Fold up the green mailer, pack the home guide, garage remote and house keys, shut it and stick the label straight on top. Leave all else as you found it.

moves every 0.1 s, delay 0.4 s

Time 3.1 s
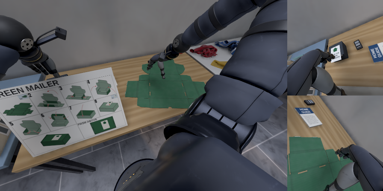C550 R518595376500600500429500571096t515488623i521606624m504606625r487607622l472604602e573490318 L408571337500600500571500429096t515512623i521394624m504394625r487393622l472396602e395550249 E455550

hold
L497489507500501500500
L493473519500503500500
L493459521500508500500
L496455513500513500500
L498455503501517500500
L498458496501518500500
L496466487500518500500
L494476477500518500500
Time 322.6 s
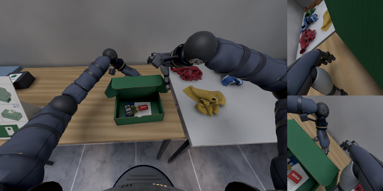C549 R519571343491598516455482588096t516464605i521630607m504630608r487631604l469625583e611550300 L484613373500600500400500494091t515506624i521400626m504400625r487399621l472401605e422583309 E500549

R511500501
hold
R499500501500500499500
hold
R501500499
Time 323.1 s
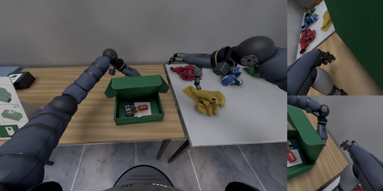C549 R544571343482596519436473572096t515464606i521630607m504630608r487631604l469625583e631554273 L484613373500600500400500494091t515506624i521400626m504400625r487399621l472401605e422583309 E500549

R500501500499500501500t500503504i500496504m500496504r500496504l501497504 L496498501500500499500t500495500i500504500m500505500r500505500l500504502
R499502502495497506500t500511509i500488510m500488510r500488510l503491511 L478492504500498495500t500487500i500511500m500512500r500512500l500511504
R499503504491495511500t500511509m500488510 L460485506501497491500i501511500m500512500r500512500
R498503506490494513500t500510507i500488509m500487509r500488509l501491509 L452481505500496488500t500488500i501510500m500512500r500512500l500510502
R498503506490494513500t500507504i500488508m500487508r500488508l500490508 L455480502497495487500t500488500i500511500m500512500r500512500l500512500e472497489
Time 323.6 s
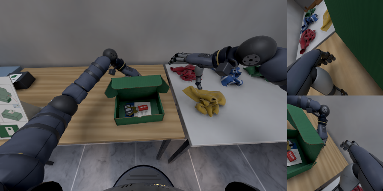C549 R544571343482596520435474571096t515464606i521630607m504630608r487631604l469625583e632554273 L484614373500600500400500494091t515506624i521400626m504400625r487399621l472401605e422583309 E500549

R499503506490494514500i500488507m500487506r500488507l500490508 L467481497493494487500t500488500i500511500m500512500r500512500l500510500
R499503506489494514500t500504502i500487506m500488504r500487505l500490507 L479483492490494488500t500496500i500510500m500505500r500505500l500504500
R499503506489494514500t500504503i500487504m500488502r500488502l501491506e496509506 L488486488487494488500t500498500i500505500m500505500r500504500l500502500
R498504506490494514500t500506504i500490502m500489501r500490501l501490505e495509507 L492488487486494488500t500501500i500501500m500501500l500501500
R498504506490494514500t500508504i500490500m500488500r500488500 L492489486487494489500t501491499i500504499m500503500
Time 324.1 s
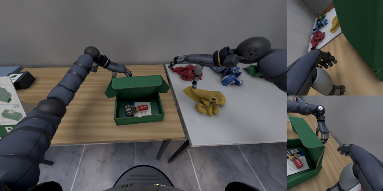C549 R543572344465593504434472570096t515477617i521615619m504614621r487615617l472613596e632557273 L466606375516599500402516488059t515490624i521415626m504416625r487416622l472416609e411583304 E500549

R498504506489494514500t500511504i500489500m500489500r500488500l500496502 L492488486487494489500t500498500i500501500
R498504505489494514500t500513503i500489500m500488500r500488500 L493488486486494489500t500493499i500505499m500502500
R498505505489494513500i500488500m500488500r500488500l500493503 L493488486487494489500t500502500i500499500m501500500
R497505505490494513500t500513501i500489500m500488500r500488500l500492503 L493488486487494488500
R496505505490494514500t500511500i500490500m500495500r500494500l500492502 L492489486487494488500
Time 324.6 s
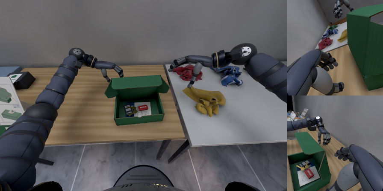C549 R541573346443580481434469568095t515485622i521596626m504595626r487597622l473597606e629563277 L460598368538591482410533472043t515483624i521425626m504424625r487424622l472423609e404585300 E500549

R495506505489494514500t500510500i500495500m500495500r500495500l500488501 L493489486486494489500
R495506506489494513500t500509500i500497500r500497500l500489500 L493489485486494489500m499500500
R494505505489494513500t500510500l500495500e481523513 L493489485487494488500
R491506504490494513500t500510500l500497500e478528511 L492489485487494488500
R481509501491495512500t500500499i500498500m500499500e476531509 L493489485487494489500
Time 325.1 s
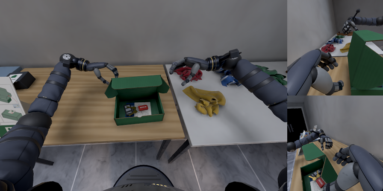C549 R539575348429558460435465567060t515503625i521578626m504578626r488579622l472589609e623572283 L456591360559574468422542453040t515481624i521426625m505425625r487424622l472423609e399590293 E500549

R474510499493496509500t500506499i500494499m500497499e476529507 L493489485487495489500
R481507498t500503500i500499500m500499500e483520504 L494489485487495488500
R493502499499499501500t500511499i500497499m500498499e493508501 L496490484487494489500
Rt500501500i500503500m500502500e499501500 L507494480489495491500
R500500499 L518497478491496492500
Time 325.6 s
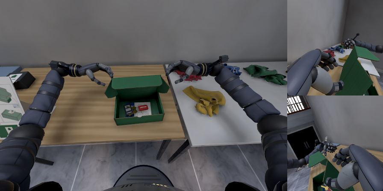C549 R534577350423530444436463567044t515516625i521575626m504575626r488576622l472578609e613585288 L453584352576551460437543435041t515481624i521426625m504425625r487424622l472423609e393596283 E500549

R494500499 L521499486
R488500498e493509500 L517500495
R485501498 L515501501e502501503
R485501498 L515501501500500500500
R486500497 L515500500
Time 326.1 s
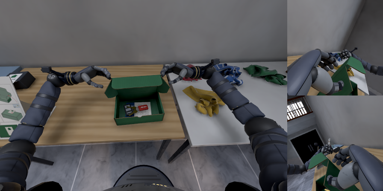C549 R529579349424526441436462567038t515521624i521573625m504574625r488576622l472578609e608590290 L456579343587527460452538421041t515481624i521426625m504425625r487424622l472423609e389602270 E500549

R487500495 L515501499
R492504493502500501500 L510504495502500500500t500499500
R497507489505500501500 L505507490505500500500t500498500
R500510488508501501500 L502510488508500501500
R501512489510501501500t499502500 L502512489510499501500
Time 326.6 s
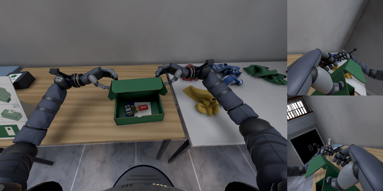C549 R522579348424526441436462567041t515518624i521574625m504575625r488576622l472578609e605593290 L464579341588526460453538420042t515482624i521426625m504425625r487424622l472423609e391604270 E500549

R501513491510500501500 L502514491510499501500t498497500
R501514492510500501500 L501515492510500501500
R500514493511500501500t498502500 L501515493511500501500t497496500
R500515494511500502500 L501515494512500501500
R500515494511500502500 L501516494512500502500
